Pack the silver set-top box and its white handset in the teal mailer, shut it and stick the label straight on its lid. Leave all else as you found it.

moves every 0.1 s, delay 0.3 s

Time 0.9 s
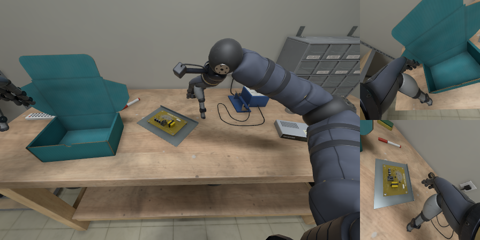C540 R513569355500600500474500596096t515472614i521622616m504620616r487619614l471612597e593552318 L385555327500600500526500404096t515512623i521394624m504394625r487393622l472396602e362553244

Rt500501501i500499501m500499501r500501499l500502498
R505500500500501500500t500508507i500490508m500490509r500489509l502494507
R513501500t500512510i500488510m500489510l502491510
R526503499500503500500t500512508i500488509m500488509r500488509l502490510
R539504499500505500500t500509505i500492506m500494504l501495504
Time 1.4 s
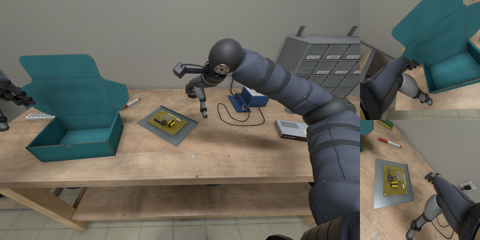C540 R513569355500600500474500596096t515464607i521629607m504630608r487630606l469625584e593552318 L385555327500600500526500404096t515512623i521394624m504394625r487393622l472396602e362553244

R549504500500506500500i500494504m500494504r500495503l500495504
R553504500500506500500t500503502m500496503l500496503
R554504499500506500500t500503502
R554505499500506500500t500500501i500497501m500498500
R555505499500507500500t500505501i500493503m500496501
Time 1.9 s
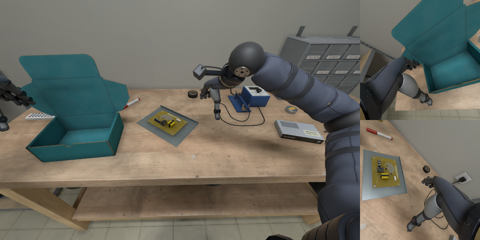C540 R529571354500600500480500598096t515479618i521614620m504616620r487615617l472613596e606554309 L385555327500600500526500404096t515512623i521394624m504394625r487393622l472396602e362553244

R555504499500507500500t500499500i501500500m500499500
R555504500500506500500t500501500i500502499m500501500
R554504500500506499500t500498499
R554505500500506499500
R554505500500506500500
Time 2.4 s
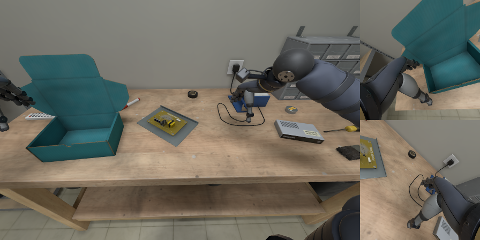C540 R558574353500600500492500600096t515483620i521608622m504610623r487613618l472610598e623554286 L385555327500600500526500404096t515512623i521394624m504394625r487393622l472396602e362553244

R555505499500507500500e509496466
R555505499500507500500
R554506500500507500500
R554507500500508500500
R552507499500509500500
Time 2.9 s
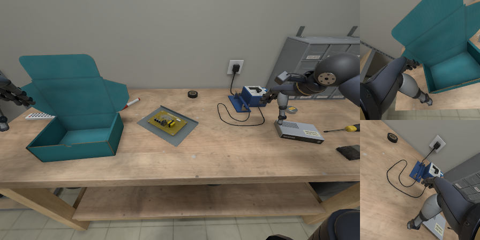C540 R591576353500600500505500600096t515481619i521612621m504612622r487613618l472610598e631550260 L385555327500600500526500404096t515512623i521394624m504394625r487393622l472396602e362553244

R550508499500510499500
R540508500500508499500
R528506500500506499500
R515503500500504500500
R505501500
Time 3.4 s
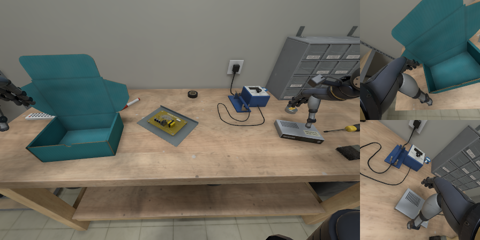C540 R619580352500600500521500598096t515481619i521612621m504612622r487613618l472610598e632548251 L385555327500600500526500404096t515512623i521394624m504394625r487393622l472396602e362553244

R500500500
hold
hold
R499504500
R498511499
R497521499
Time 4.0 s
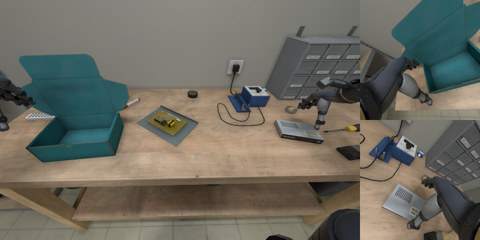C540 R625582352500600500525500597096t515481619i521612621m504612622r487613618l472610598e632548250 L385555327500600500526500404096t515512623i521394624m504394625r487393622l472396602e362553244

R497530499500501500500e500501497
R498532499e500501498
R499529499e500500499
R500521500e500499500
R500513500e500501501
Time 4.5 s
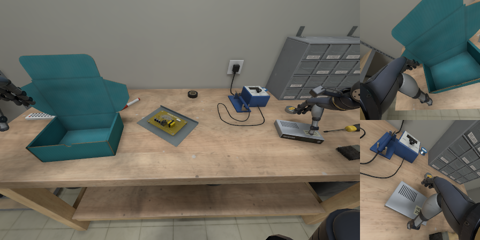C540 R624592352500600499526501597096t515481619i521612621m504612622r487613618l472610598e632548249 L385555327500600500526500404096t515512623i521394624m504394625r487393622l472396602e362553244

R500506500
R500502500
hold
hold
Rm500499500r500499500l500499501
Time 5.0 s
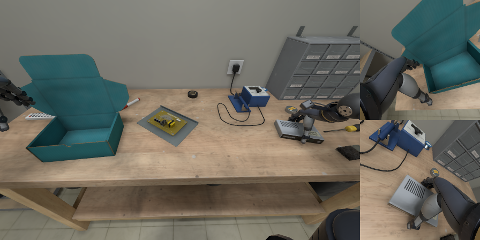C540 R623600352500600500526500597096t515481619i521612621m504612622r487613618l472610598e632548249 L385555327500600500526500404096t515512623i521394624m504394625r487393622l472396602e362553244

Rt500508504i500492504m500491503r500491504l500492505
Rt500510505i500489505m500488503r500488504l500490506
Rt500510505i500489504m500489503l500490506
Rt500509502i500491502m500493501r500494500
Rt500498499i500504498m500494500r500496500
Rt500503501i500496501m500498500r500494500l500497501
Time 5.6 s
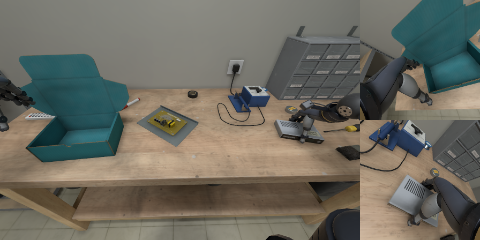C540 R623600352500600500526500597096t515489623i521603625m504601625r487602622l472600604e632548249 L385555327500600500526500404096t515512623i521394624m504394625r487393622l472396602e362553244

Rt500516504i500489503m500496501
Rt500530505i499482504m500495501r500497500
Rt500534504i499484502m500493500r500497500
Rt500532504r500496501
Rr501495501l501499501
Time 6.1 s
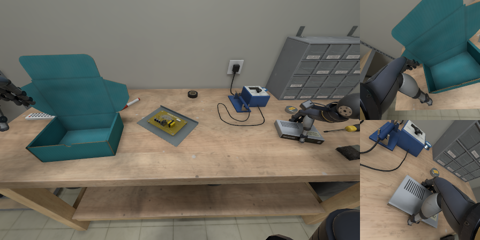C540 R623600352500600500526500597095t516489624i521600625m504599626r487598621l472597606e632548249 L385555327500600500526500404096t515512623i521394624m504394625r487393622l472396602e362553244

Ri500484503m501492500
Rt499530503l500503498
R500499500l500499501 L500498500
R500496500e500495499 L500495500e500495500
R500491500t499528503i500482503l500506497e500490499 L500491500e500490500
R500485500l500504498e500485500 L500486499e500485499
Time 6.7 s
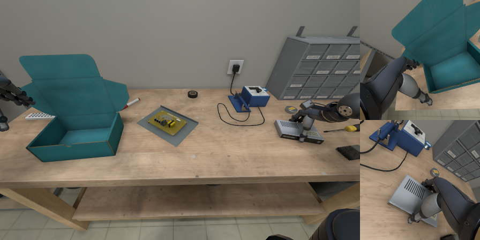C540 R623600352500600500526501597093t516492624i521601625m504599625r488599622l472598605e632548249 L385555327500600500526500404096t515512623i521394624m504394625r487393622l472396602e362553244

R499480499t498528503l500501500e500483499 L500482499e500483500
R500476499l500501499e500483499 L500478500e500481502
R500476500l500499500e500482500 L500477500e501480503
R500480501r500495501l500498501e500482500 L499480500e500482501
R500482500l500497502e500483500 L499483499e500483500
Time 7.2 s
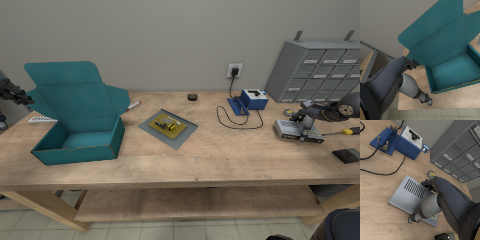C540 R623599351500600500526500597093t515492624i522600625m504599625r488599622l472600605e632548248 L386554327500600500526500404096t515512623i521394624m504394625r487393622l472396602e362552245

R500482500e500483499 L500483500e499483500
R500481500e500481499 L500482500e500481500
R499483500t500529503l499500500e500482500 L500483500e500483499
R500484499e500485499 L499485499e499486500
R500481500l500501500e500483499 L499482499e499483500
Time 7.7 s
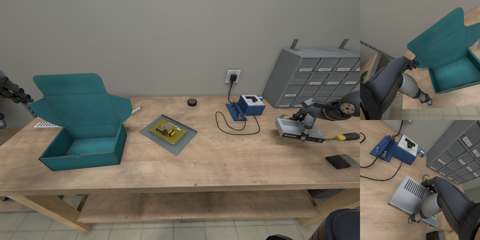C540 R623598351500600500526500597093t515492624i521600625m504599625r488599622l473598606e632549249 L386553327500600500526500404096t515512623i521394624m504394625r487393622l472396602e362553245

R500480500e500480500 L500481500e500480500
R499481500e500481500 L500481500e500480500
R499482500t500528503m500491500l500498501e500482500 L500484499e500483499
R500484500e500484499 L500485499e499484500
R500481499e500483499 L500482500e500482500
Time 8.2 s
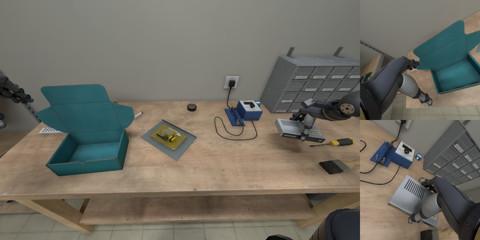C540 R623598352500600500526500597093t515492624i521600625m504599625r488599622l473598606e632548249 L385553327500600500526500404096t515512623i521394624m504394625r487393622l472396602e362552245

R500481499e500482499 L500481500e500482501
R500482499e500482500 L500482500e500482500
R500481500e500482500 L500482500e500482500
R500481500e500482500 L499482499e500483500
R500481500e500482500 L499482499e500483500
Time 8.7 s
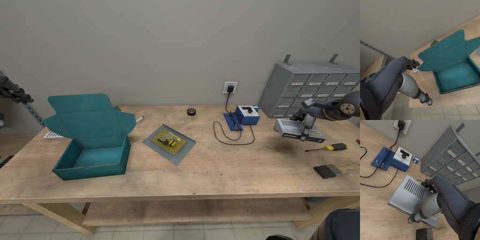C540 R623598351500600500526500597093t515492624i521600625m504599625r488599622l472597606e632549248 L385553327500600500526500404096t515512623i521394624m504394625r487393622l472396602e362553245

R499482500e500482500 L500483500e500482500
R499483500e500483500 L500483500e500482500
R500483500e500484500 L500484500e500483500
R500483500e500484499 L500484499e499484500
R500481500e500482499 L500482499e499482500
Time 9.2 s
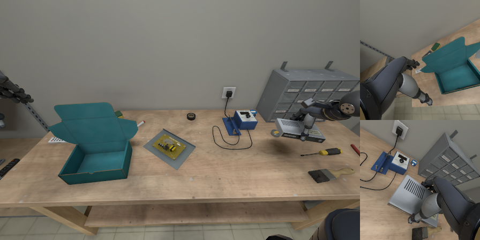C540 R623598351500600500526500597093t515492624i521600625m504599625r488599622l472597606e632547249 L386553327500600500526500404096t515512623i521394624m504394625r487393622l472396602e362552245

R500480499e500480500 L499480499e500480500
R500479499e500480499 L499480500e500480500
R500481500e500481500 L499482500e500482500
R499483500e500482500 L500484500e500483499
R499486500e500484500 L500487500e499484499
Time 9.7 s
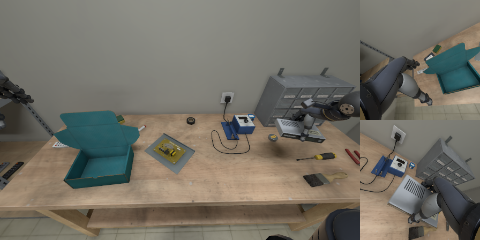C540 R623599351500600500526500597093t515492624i521600625m504599625r488599622l472597606e632549249 L385553326500600500526500404096t515512623i521394624m504394625r487393622l472396602e362553245

R500489500e500485500 L500490499e499487498
R500494500 L500495499e499492497
R500498499 Le500498500
Ri498483502
hold
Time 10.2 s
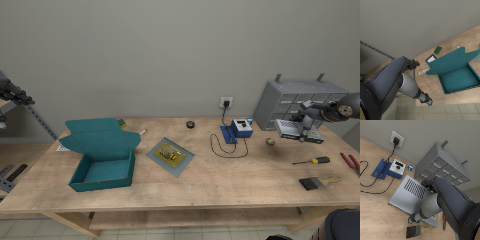C540 R623600352500600500526500597093t515492624i521600625m504599625r488599622l472597606e632548249 L385555326500600500526500404096t515512623i521394624m504394625r487393622l472396602e362553244

hold
hold
R499499500
R495499503500498500500
R488500509500496500500
R480502514500493500500
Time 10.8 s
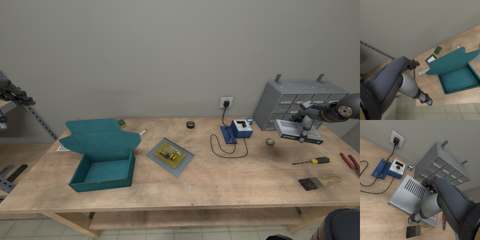C540 R623600351500600500526500597092t515492624i520599625m504599625r487599622l472597606e632548249 L385555327500600500526500404096t515512623i521394624m504394625r487393622l472396602e362553244

R471504519500491499500
R463505522500489499500
R455507524500487500500
R448510525501485500500
R440512524501484500500
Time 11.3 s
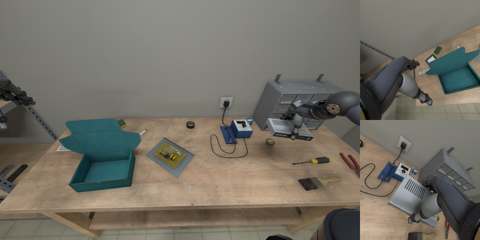C540 R615602357500600500517500599092t515492624i520599625m504599625r487599622l472597606e631549255 L385555327500600500526500404096t515512623i521394624m504394625r487393622l472396602e362553244

R434514521500484500500t498528503i500484503l501499500
R430516517500485500500
R429516513500485500500e480529540 Le499500500
R428516508500486501500l500504498e477538537
R429517502500488501500l500508496e473541534
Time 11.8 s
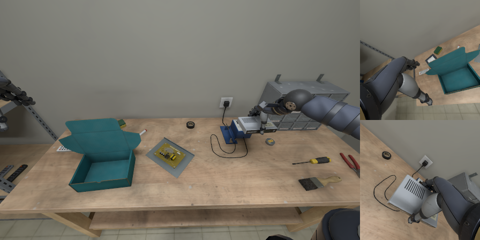C540 R586608371501600500489500599092t515492624i520600625m504599625r487599622l472597606e627555276 L385555327500600500526500404096t515512623i521394624m504394625r487393622l472396602e362553244

R431513499501489501500e470539530
R435513495501491500500e466543526
R439511492501492500500t500528503l500499500e463543522
R443510489500494500500e462541517
R447508488500495500500e460539513
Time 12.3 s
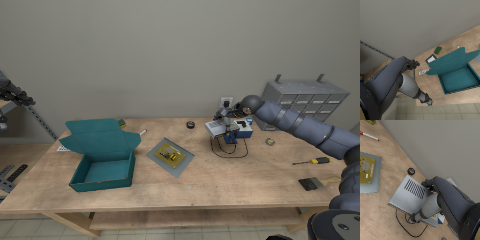C540 R544618375500600500463500593093t514492624i521600625m504599625r487599622l472605602e610578298 L385555327500600500526500404096t515512623i521394624m504394625r487393622l472396602e362552244

R451507486500496500500m500491501l499503499e460537509
R456506485e461534505
R462505485e462531501
R467504485m500491500l500499501e465527498
R471503486e468523496
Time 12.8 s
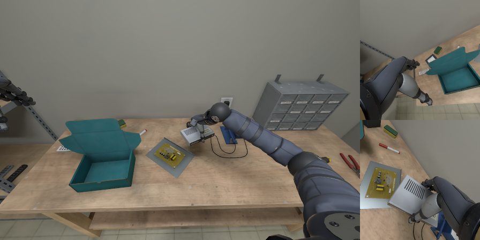C540 R515623369500600500455500589093t515492624i521600625m504599626r487599622l472605602e589599305 L385555326500600500526500404096t515512623i521394624m504394625r487393622l472396602e362552244

R475502488e472519496
R480502489l500498501e476516495
R485501491500501500500e481512495
R490500493l500498501e487508496
R494500496l500497501e492505498
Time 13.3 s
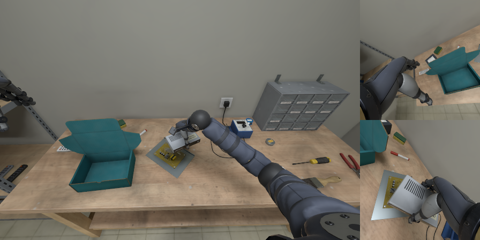C540 R499625362500600500455500589093t515492624i521600625m504599626r487599622l472605602e573611304 L385555327500600500526500404096t515512623i521394624m504394625r487393622l472396602e362552244

R498500498
Rl500497501
Rl499498501
R500499500
Rl499501500
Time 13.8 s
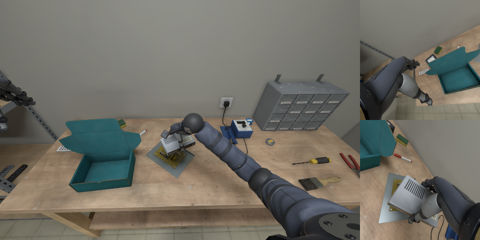C540 R495626360500600500456500590093t515492624i521600625m504599626r487599622l473597606e569614303 L385555327500600500526500404096t515512623i521394624m504394625r487393622l472396602e362552244

B500500498
B500500493
B500500485
B500500478
L502499501 B500500472
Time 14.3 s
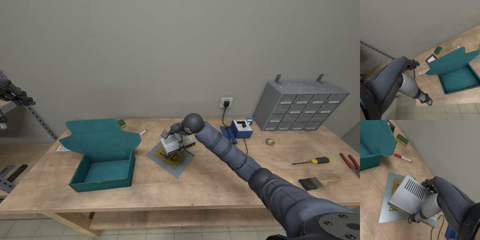C540 R495626360500600500456500590092t515492624i520600625m504599626r487599622l472597606e569614302 L386555327500600500526500404096t515512623i521394624m504394625r487393622l472396602e362552244

B500500465
R501499500 B500500459
L501500500 B500500453
B500500448
R502500500 B500500443
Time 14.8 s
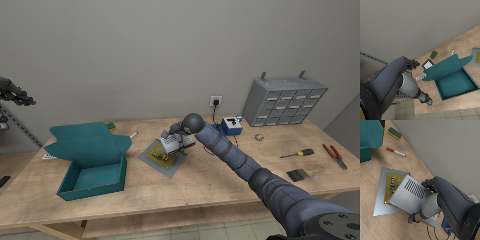C540 R495626360500600500455500590092t515492624i520600625m504599626r487599622l472597606e569614303 L386555327500600500526500404096t515512623i521394624m504394625r487393622l472396602e362552244

Rt498527503i500483503l501499500 B500500438
L501499500 B500500433
Rl500501500 B500500429
Rl500499501 L501499500 B500500426
R501499499500501500500l499506497 L501500500 B500500423
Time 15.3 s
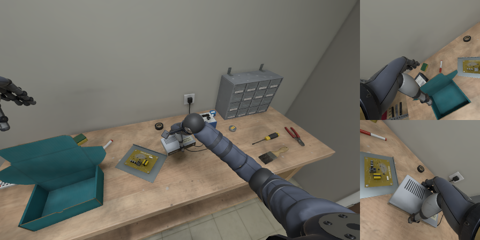C540 R495626360500600500456500590093t515492624i521600625m504599626r487599622l473597606e571614301 L386555327500600500526500404096t515512623i521394624m504394625r487393622l472396602e363552248

Ri500484502l499500500 B500500420
Rl500498501 B500500418
B500500416
B500500415
B500500415
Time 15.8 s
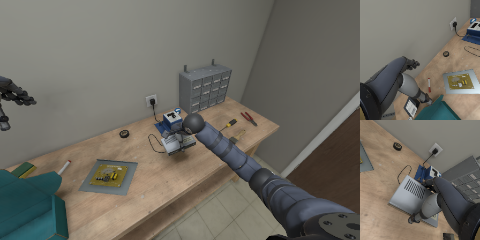C540 R496626360500600500456500590092t514492624i521600625m504599626r487599622l472599605e569614302 L386555327500600500526500404096t515512623i521394624m504394625r487393622l472396602e362552244

B500500415
B500500416
B500500417
B500500419
B500500421
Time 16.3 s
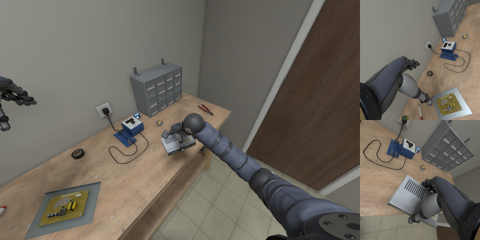C540 R496626360500600500456500590092t514492624i521599625m504599626r487599622l473597606e572614300 L386555327500600500526500404096t515512623i521394624m504394625r487393622l472396602e363552248

B500500424
B500500427
B500500431
B500500435
B500500440
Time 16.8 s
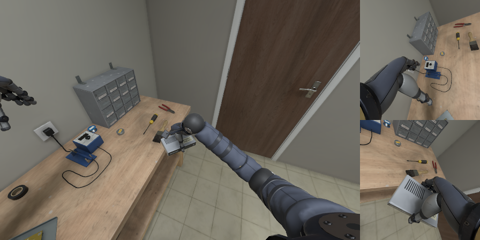C540 R495626360500600500456500590092t514492624i521599625m504599626r487599622l473597606e571614300 L386555327500600500526500404096t515512623i521394624m504394625r487393622l472396602e363552248

Rt500528503l499499501 B500500445
R499499499 B500500451
B500500457
Rl499500500 L499500498 B500500463
R499499500 B500500469
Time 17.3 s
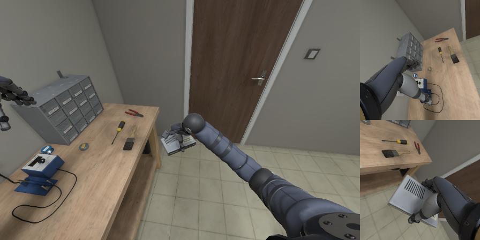C540 R495626360500600500456500590092t515492624i521599625m504599626r487599622l472597606e569614302 L386555327500600500526500404096t515512623i521394624m504394625r487393622l472396602e362552244

B500500476
Rl500501500 B500500482
R499499499500499500500 L499499499 B500500489
hold
Rl501498501 B495500500
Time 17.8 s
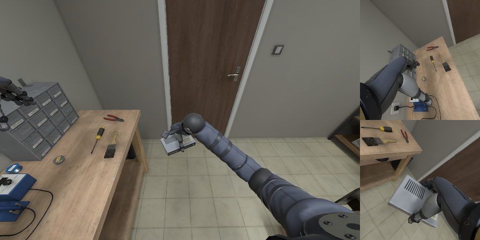C540 R495626360500600500456500590092t515492624i521599625m504599626r487599622l471598606e569614302 L386555327500600500526500404096t515512623i521394624m504394625r487393622l472396602e362552245

L499500499 B487500501
R500498498 B477500501
B468500502
B459500503
B452500503
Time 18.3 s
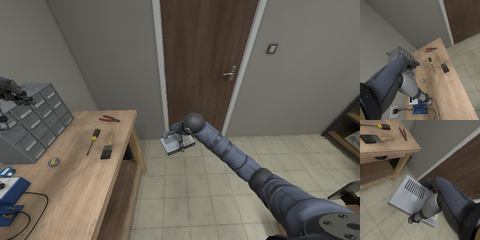C540 R495626359500600499455501590092t515492624i521599625m504599626r487599622l472597606e569613301 L386556326500600499526499404096t515512623i521394624m504394625r487393622l472396602e363552242

B445500503
B440500503
B435500503
B433500504
B431499504
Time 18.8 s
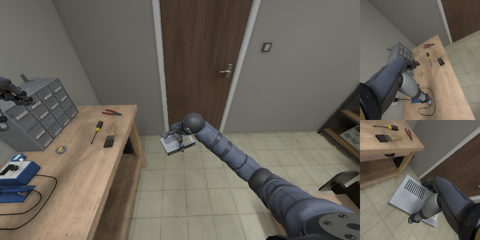C540 R495626360500600499455500590092t515492624i521599625m504599626r487599622l472597606e569614299 L385555327500600500526500404096t515512623i521394624m504394625r487393622l472396602e363552240

Rt500527503l499498501 B431499504
B431500502
B434500501
B438500502
B443500503
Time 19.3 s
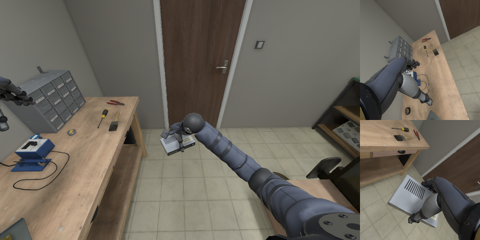C540 R495626360500600500455500590092t515492624i521599625m504599626r487599622l472597606e570614299 L385555327500600500526500404096t515512623i521394624m504394625r487393622l472396602e363552241

B449500503
B457500503
B465500502
B473500501
B482500501
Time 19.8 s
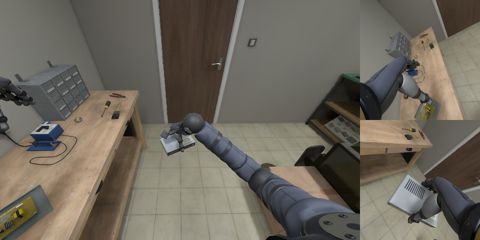C540 R495626360500600500455500590092t515492624i521599625m504599626r487599622l471597606e569614301 L385555327500600500526500404096t515512623i521394624m504394625r487393622l472396602e362552242

Rt498527503
B499500503
B500500510
B500500519
B500500528
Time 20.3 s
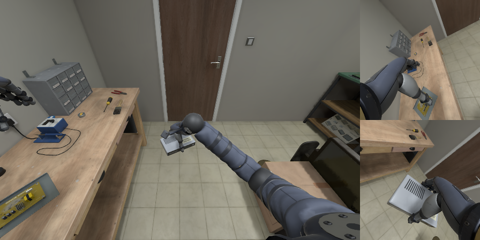C540 R495626360500600500456500590092t515492624i521599625m504599626r487599622l471597606e568614304 L385555327500600500526500404096t515512623i521394624m504394625r487393622l472396602e362552245

R499497497 L499498495 B500500535
B500500543
R499500500 L499500499 B500500550
B500500557
R499500500 B500500562
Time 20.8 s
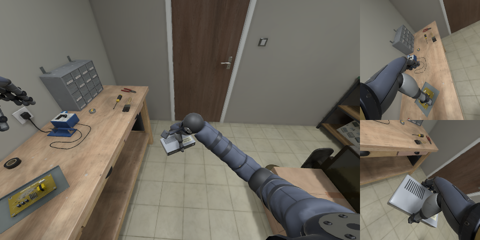C540 R495626360500600500455500590092t515492624i521599625m504599626r487599622l471597606e567614304 L385555326500600500526500404096t515512623i521394624m504394625r487393622l472396602e361552241

L499500498 B500500568
R499498498 B500500573
B500500576
B500500579
B500500581
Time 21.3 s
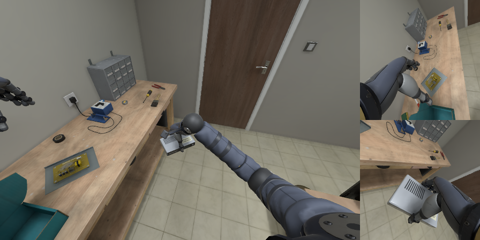C540 R494626360500600500455500590092t515492624i521599625m504599626r487599622l471597606e566614304 L385555326500600500526500404096t515512623i521394624m504394625r487393622l472396602e361552239

B500500583
R500499499 L500499498 B500500583
B500500583
B500500582
B500500580
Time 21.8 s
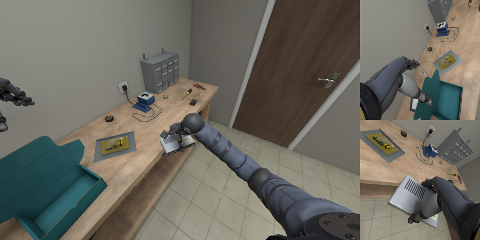C540 R494626360500600500455500590092t515492624i521599625m504599626r487599622l471597606e568614302 L385555326500600500526500404096t515512623i521394624m504394625r487393622l472396602e362552243

B500500576
B500500572
B500500567
L501500500 B500500562
R501499500 B500500556
